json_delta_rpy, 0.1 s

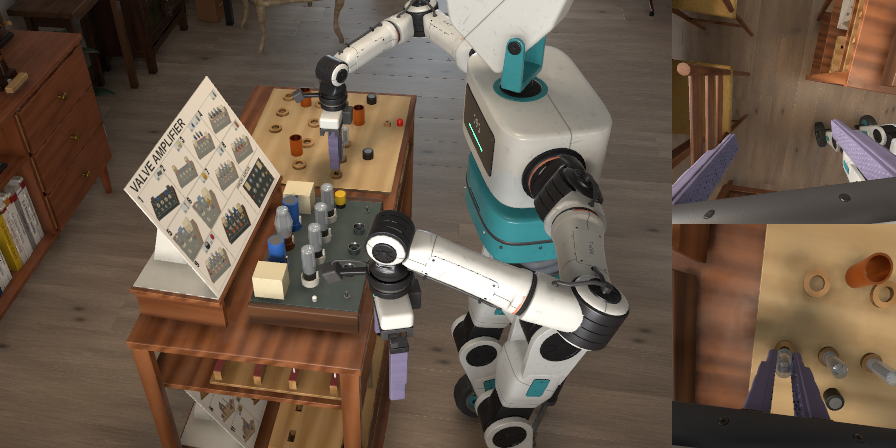R 393 -371 58, 0 0 -100, -30 -95 0, 19. L 400 441 248, 0 0 -100, 0 -100 0, 128. Base. Camera 546 1246 1233, -7 -76 -65, -99 12 -4

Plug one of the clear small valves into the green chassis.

{"right": {"position": {"x": -1.8, "y": 10.6, "z": 15.4}, "grip": 0.00}}
